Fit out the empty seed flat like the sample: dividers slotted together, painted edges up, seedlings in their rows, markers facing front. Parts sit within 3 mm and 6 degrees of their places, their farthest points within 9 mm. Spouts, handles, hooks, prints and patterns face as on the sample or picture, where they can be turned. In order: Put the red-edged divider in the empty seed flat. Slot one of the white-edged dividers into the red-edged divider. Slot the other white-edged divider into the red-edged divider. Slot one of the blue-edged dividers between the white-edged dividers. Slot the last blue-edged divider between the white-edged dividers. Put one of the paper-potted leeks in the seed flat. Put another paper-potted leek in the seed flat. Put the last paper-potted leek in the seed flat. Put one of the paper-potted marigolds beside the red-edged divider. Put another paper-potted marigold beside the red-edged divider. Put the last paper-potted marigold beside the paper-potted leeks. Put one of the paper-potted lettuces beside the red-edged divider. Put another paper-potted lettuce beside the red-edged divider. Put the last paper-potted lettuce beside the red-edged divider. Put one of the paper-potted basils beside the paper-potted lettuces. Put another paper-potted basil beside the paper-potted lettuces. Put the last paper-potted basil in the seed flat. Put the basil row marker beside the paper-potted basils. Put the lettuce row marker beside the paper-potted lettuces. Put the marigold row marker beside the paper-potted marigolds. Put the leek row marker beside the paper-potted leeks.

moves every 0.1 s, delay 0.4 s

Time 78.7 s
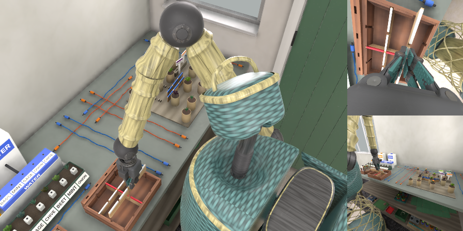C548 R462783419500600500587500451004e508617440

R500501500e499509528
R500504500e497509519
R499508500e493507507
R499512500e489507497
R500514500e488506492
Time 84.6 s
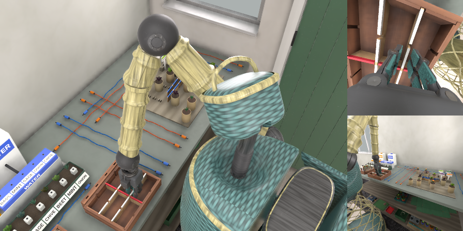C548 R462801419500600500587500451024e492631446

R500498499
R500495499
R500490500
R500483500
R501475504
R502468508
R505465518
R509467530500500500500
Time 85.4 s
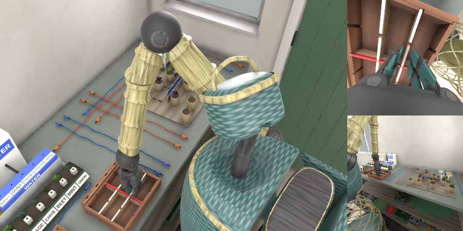C548 R462797419500600500587500451024e496628449

R511474541
R512482548e543497546
R513491550e538502543
R514497551e534504538
R514499551501499500500
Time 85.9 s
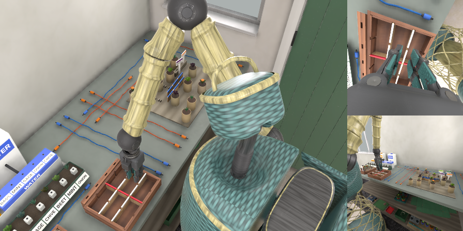C548 R465779432499600500587500451024e517620469

R514500552
R514500553
R514501554e535511531
R514501553e536512530
R514501553
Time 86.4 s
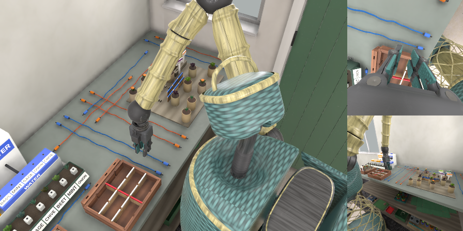C548 R472777460499600499588500452024e537623492

R513500552
R513500552
R514500552e533515520
R513500553501499500500e532516519
R513501553e529516517
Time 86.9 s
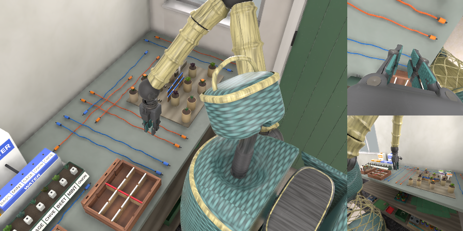C548 R479777490499600499588500452024e558630509

R514501553e527516515
R514500553e526516514
R513500553e524516513
R513500553e521516511
R514500553e519516510
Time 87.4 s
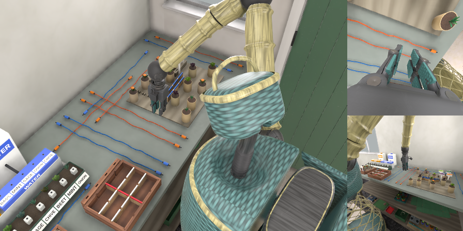C548 R487777519499600499588500453024e576639520

R513499553e517516510
R513500553502499499500e514517510
R514500553
R513500552
R513499550
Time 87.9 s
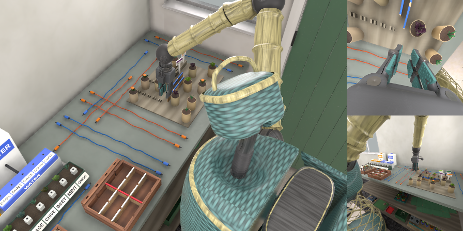C548 R494777548499600499588500453024e589649527

R512500548e507516510
R510500540
R509500532
R505499521
R502498512
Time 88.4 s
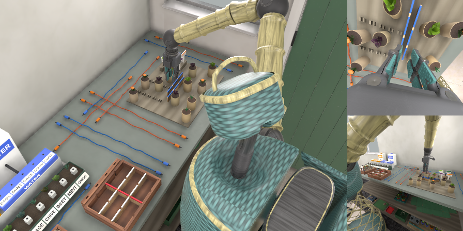C548 R501777576500600499589500454024e595659533

R501499506
hold
R500500500500500500500
hold
hold
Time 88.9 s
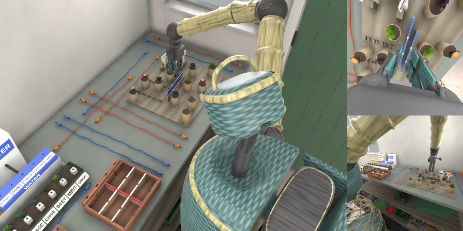C548 R504777587500600500589500454024e595662535

hold
hold
R499499499
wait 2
R500502499500500500486
R500506499
R499512499
R499518499
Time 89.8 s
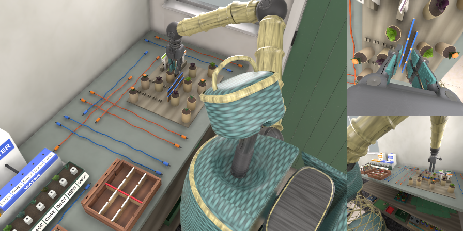C548 R503777587500600500589500454024e595662535

R499524499
R500528498e493513507
R499526499e494513507
R500521499500499500500
R500513499
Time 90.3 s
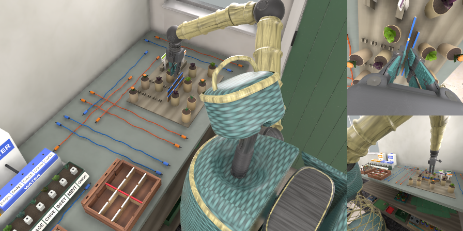C548 R503785587500600500589500454010e592665537

R500507499
hold
R500501500
hold
hold
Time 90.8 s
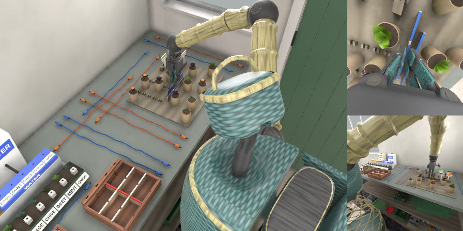C548 R503796587500600500589500454010e589670539

R500499499
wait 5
R501500500501501500500
R501502500
R500504499
R500505499
R500505500
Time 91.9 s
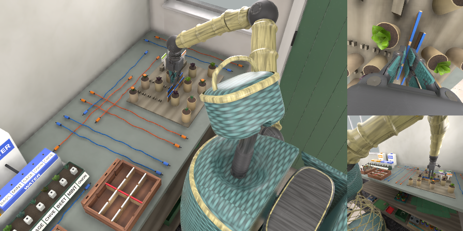C548 R503796587500600500589500454010e589670539

R500505500
R499504499
R499504499
R500503499
hold
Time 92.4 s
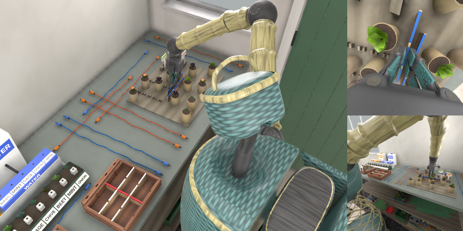C548 R504799587500600500589500454010e588671540

hold
hold
R499499499500500500490
hold
R500499500
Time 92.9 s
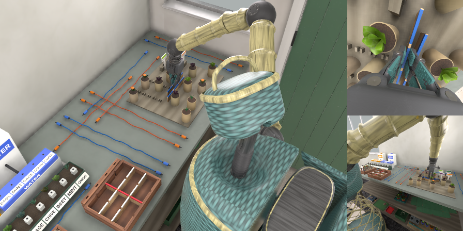C548 R504801587500600501589500454010e588671540

hold
hold
hold
hold
hold
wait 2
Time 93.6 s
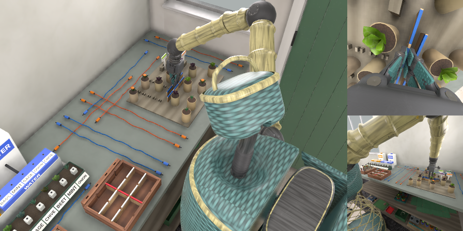C548 R504800587500600500589500454004e588671540

R500495499
R500490499
R499482498
R497474494e508490494
R494470483500498499500e508486492
R490470471500496500500
R486477460500493500500
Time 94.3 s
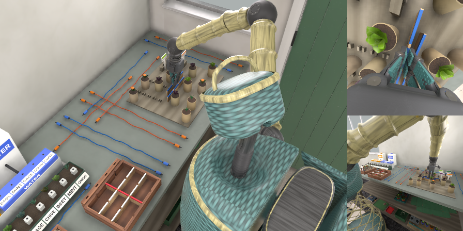C548 R504796587500600501589501454004e589669539

R483485453499490499500
R482491450499488499500
R482495449499487500500e493489494
R483499449499486500500e492492496
R482500448499486500500e487491496
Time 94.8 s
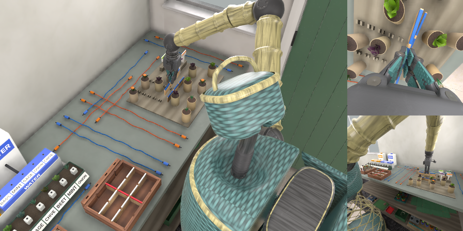C548 R498783570500600501593500463004e591659533

R481499448499486500500e485491496
R482499448499486500500
R483500450499487501500
R482500449499487501500
R482500448499486500500e475492494
